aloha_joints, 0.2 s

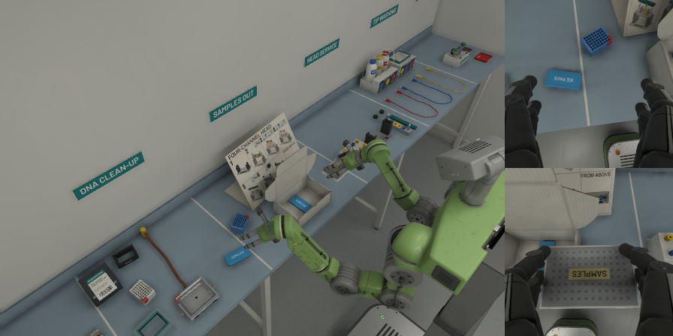R joints -8 -22 88 72 36 -118 133, 584 -147 213, 67 2 -74, 4 -100 0, 87, tips 18 -57 149, 18 46 149, -18 70 147, -18 -69 147. L joints 25 -6 72 72 69 -134 118, 575 340 186, 58 -8 -81, -14 -99 0, 126, tips 18 74 147, 18 -74 147, -18 -74 147, -18 75 147. Torso joints 682. Base. Camera -82 919 1429, 54 -46 -71, -68 -73 -5
[0.438, -0.100, 1.261, 1.250, 1.209, -2.340, 2.055, 1.00, 0.018, 0.074, 0.147, 0.018, -0.074, 0.147, -0.018, -0.074, 0.147, -0.018, 0.075, 0.147, -0.133, -0.388, 1.544, 1.251, 0.627, -2.063, 2.330, 0.69, 0.018, -0.057, 0.149, 0.018, 0.046, 0.149, -0.018, 0.070, 0.147, -0.018, -0.069, 0.147, 0.682, 0.000, 0.000, 0.000]

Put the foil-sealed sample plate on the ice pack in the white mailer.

[0.518, -0.004, 1.128, 1.200, 1.206, -2.253, 1.888, 1.00, 0.018, 0.074, 0.147, 0.018, -0.074, 0.147, -0.018, -0.074, 0.147, -0.018, 0.074, 0.147, -0.251, -0.328, 1.496, 1.168, 0.496, -1.976, 2.377, 0.73, 0.018, -0.058, 0.149, 0.018, 0.050, 0.149, -0.018, 0.057, 0.150, -0.018, -0.056, 0.150, 0.681, 0.000, 0.000, 0.000]
